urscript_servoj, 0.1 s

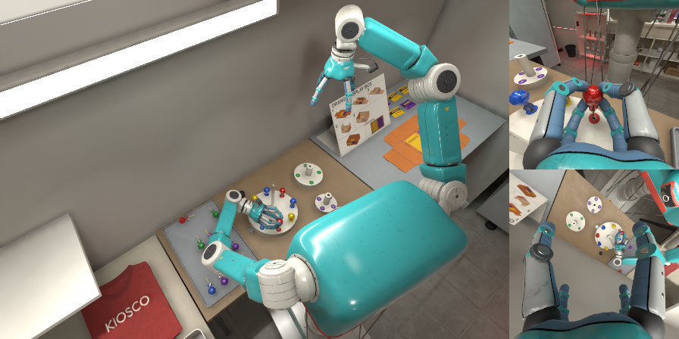R joints 138 42 -88 60 135 -115 -36, 402 -116 617, 0 0 -100, 0 100 0, 126, tips 0 -73 123, 72 0 123, 0 72 123, -72 0 123. L joints 41 28 -50 67 125 -100 31, 330 101 103, -75 -63 -21, -57 44 69, 24, tips 0 18 123, 20 0 123, 0 -19 123, -17 0 122. Torso joints 502. Base. Camera -134 410 1163, 56 -26 -79, -45 -89 -3
servoj([2.4042, 0.7351, -1.5372, 1.0485, 2.3476, -2.0072, -0.6271]) # right
rq_move(0) # right
set_thumb([0.000, -0.073, 0.123]) # right
set_index([0.072, 0.000, 0.123]) # right
set_middle([0.000, 0.072, 0.123]) # right
set_ring([-0.072, 0.000, 0.123]) # right
servoj([0.7130, 0.4963, -0.8645, 1.1741, 2.1821, -1.7500, 0.5495]) # left
rq_move(207) # left
set_thumb([0.000, 0.018, 0.123]) # left
set_index([0.020, 0.000, 0.123]) # left
set_middle([0.000, -0.019, 0.123]) # left
set_ring([-0.017, 0.000, 0.122]) # left
set_torso([0.502])
set_base([0.000, 0.000, 0.0000])

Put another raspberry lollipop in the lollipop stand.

servoj([0.7107, 0.4927, -0.8696, 1.1618, 2.1741, -1.7516, 0.5439]) # left
rq_move(236) # left
set_thumb([0.000, 0.004, 0.117]) # left
set_index([0.001, 0.000, 0.113]) # left
set_middle([0.002, 0.001, 0.113]) # left
set_ring([-0.001, 0.000, 0.114]) # left
